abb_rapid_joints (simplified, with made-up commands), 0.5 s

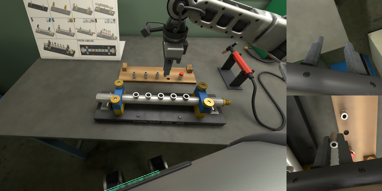R joints 78 51 -71 112 -94 101 -11, 410 -209 86, 0 0 -100, 94 -34 0, 14. L joints 114 73 -86 116 -77 110 -101, 361 331 218, 8 6 -99, -57 82 1, 41. Torso joints 321. Base. Head -17 54. Camera 110 -22 385, 57 -18 -80, -30 -95 0
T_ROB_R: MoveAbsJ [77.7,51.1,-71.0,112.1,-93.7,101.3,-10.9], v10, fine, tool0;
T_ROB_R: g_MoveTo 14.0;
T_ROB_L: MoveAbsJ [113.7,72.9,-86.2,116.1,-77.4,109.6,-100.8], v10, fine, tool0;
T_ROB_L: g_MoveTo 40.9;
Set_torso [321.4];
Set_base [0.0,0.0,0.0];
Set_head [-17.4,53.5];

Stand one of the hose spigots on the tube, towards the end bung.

T_ROB_R: MoveAbsJ [91.5,37.6,-77.1,119.8,-82.0,101.3,13.0], v300, fine, tool0;
T_ROB_R: g_MoveTo 0.0;
T_ROB_L: MoveAbsJ [115.4,72.8,-87.9,116.0,-77.0,109.3,-100.9], v20, fine, tool0;
Set_torso [320.4];
Set_head [-17.5,53.5];
